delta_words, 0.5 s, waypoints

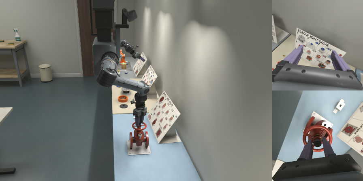R 49 831 1251, -1 100 0, 65 0 76, 35. L 81 647 2260, 69 64 34, 45 0 -89, 94. Base. Camera 1856, 1 42 91, 100 -3 0

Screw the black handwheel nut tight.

R left 19 up 45 near 11 open 35 L right 0 B500500500
